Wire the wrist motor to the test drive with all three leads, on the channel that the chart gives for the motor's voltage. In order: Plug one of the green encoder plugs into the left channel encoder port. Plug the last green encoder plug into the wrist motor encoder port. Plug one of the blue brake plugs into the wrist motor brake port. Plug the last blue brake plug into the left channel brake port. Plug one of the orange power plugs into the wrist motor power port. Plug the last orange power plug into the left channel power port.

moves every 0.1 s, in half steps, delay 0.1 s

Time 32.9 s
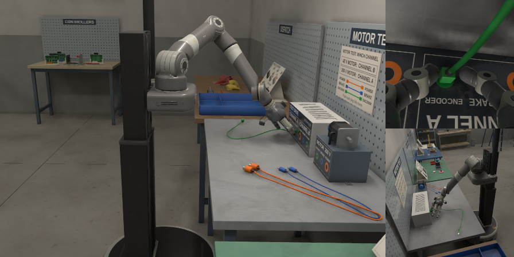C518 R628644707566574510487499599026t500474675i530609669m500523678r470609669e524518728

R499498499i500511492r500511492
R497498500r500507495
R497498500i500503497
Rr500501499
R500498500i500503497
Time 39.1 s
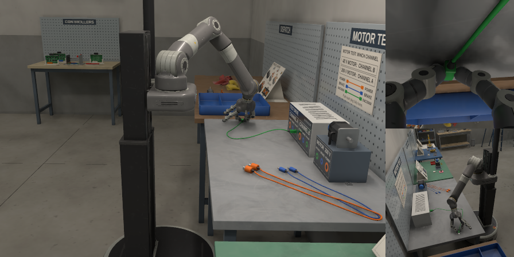C518 R577652788498582558401492509009t500483676i530609668m500516677r470609669e519519731

Rt500487499i500514490m500485494
Rt500488498i500514489r500507495
Rt500488498r500508494
Rt500494498i500505495m500492496r500507494
Rt500502500m500492496
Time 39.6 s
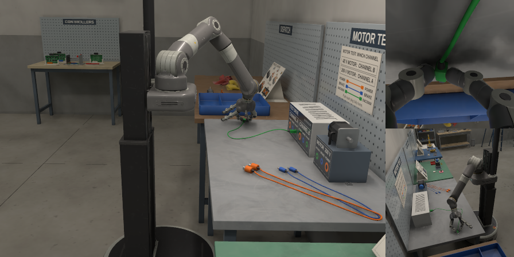C518 R577652788498582558401492509013t500467674i530620661m500504673r470618663e519519731

Rt500512501m500492496r500505495
hold
R497500500m500491495
Rm500488493
Rm500487492
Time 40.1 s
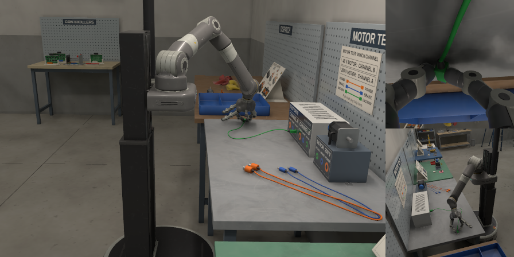C518 R578652788499581558401492509010t500469677i530619662m500503673r470618663e519518731

Rm500486492
hold
R499498501
R500476497499502501500
R502452487498504504500
R507444454498514510500
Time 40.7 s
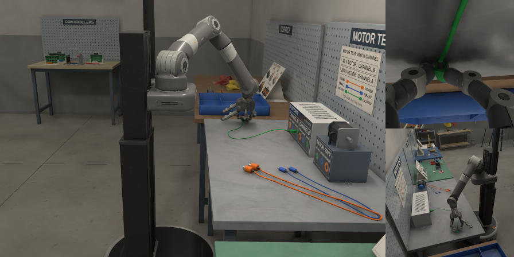C518 R577650788499582557401492510010t500469677i530619662m500502672r470618663e518517730

R513454419498524515500
R517472399499528520500e514462468
R517488393499530523500
R515494395499530523500
R515494395500530521500
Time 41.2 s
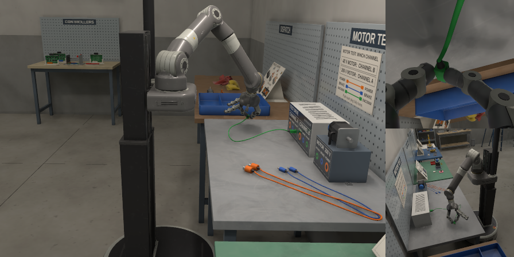C518 R581640766499582557408478531010t500469677i530619662m500502672r470618663e521505722

R515494395503530521500
R517496393503530521500e542494462
R517496393504528523500e543498461
R517496393506528522500
R517496393509528519500
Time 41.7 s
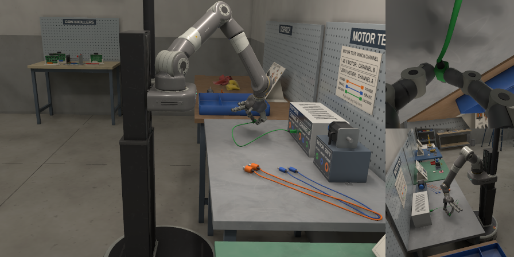C518 R585638737499581559427459555010t500469677i530619662m500502672r470618663e531501711

R515494392509528519500
R514494393510528518500
R515496395513528518500
R515496395513528518500
R514496393513528515500
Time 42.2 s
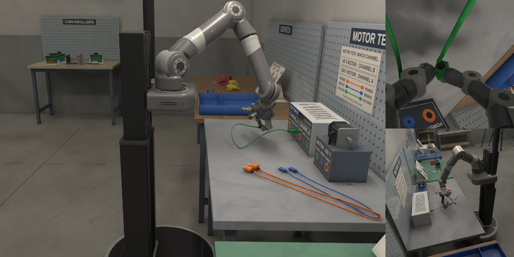C518 R590637708503574567453442567010t500469677i530619662m500502672r470618663e546502694

R514496393515528514500e548520425
R514496393516526515500e547524420
R514496393516526512500e541524411
R514498393518528511500e536526406
R514496393518526508500e530528402
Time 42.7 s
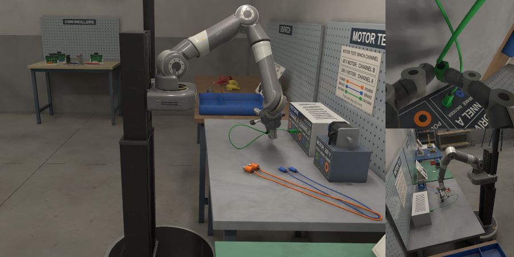C518 R594635678513565575480428566010t500469677i530619662m500502672r470618663e558507672

R514496393519526507500
R514496393521526505500
R513498394520526504500
R514496396520528504500
R514496396521528503500
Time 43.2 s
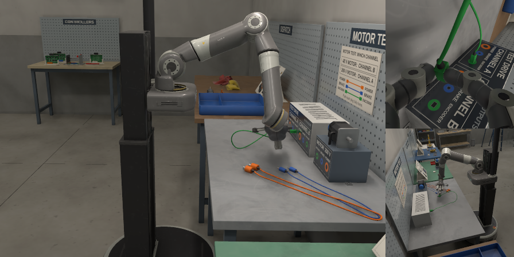C518 R598634648529552580501416554010t500469677i530619662m500502672r470618663e565515644

R517500396521526500500
R521502401519526497500
R525508423516522497500
R531514451513516496500
R531516478507512499500
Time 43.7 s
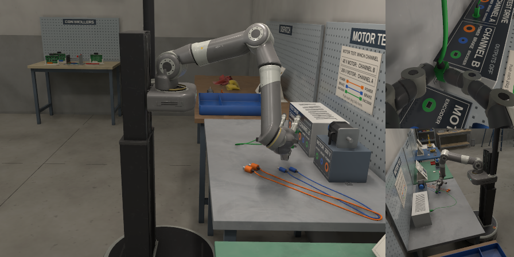C518 R604634621548537580512407536010t500469677i530619662m500502672r470618663e563525620

R525514491503508500500
R516508499501504499500
R508504500
hold
hold
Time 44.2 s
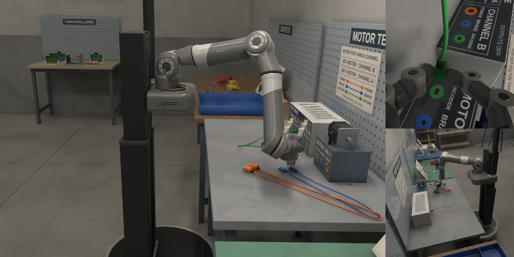C518 R610637618553533578513406531010t500469677i530619662m500502672r470618663e564531617

hold
hold
R526506496497500500500
R550512493
R547516495499498501500
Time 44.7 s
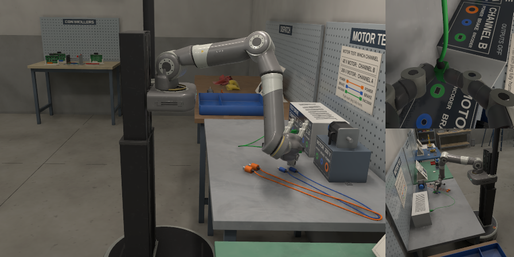C518 R612637618553533578513406532010t500469677i530619662m500502672r470618663e565532618

R531516496
R521514497
R517514501
R514510501
R513504499
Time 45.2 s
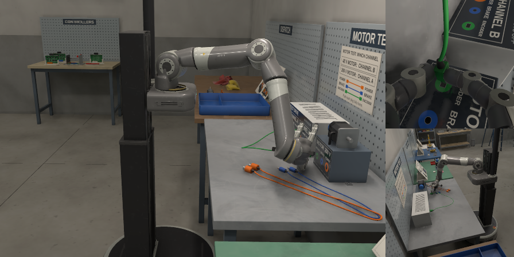C518 R621642617552534578513406532010t500469677i530619662m500502672r470618663e566539619

R510500499
R510500499
R511500501
R511500501
R513498499
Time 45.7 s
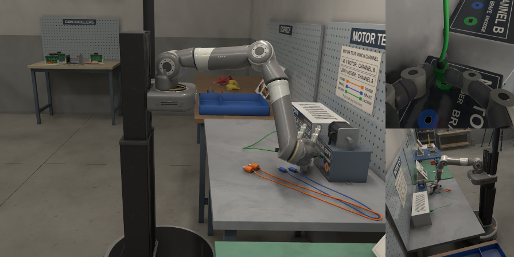C518 R625642617552534578513406532010t500469677i530619662m500502672r470618663e567541620

R514498498
R518498500
R521498503
hold
R504498504
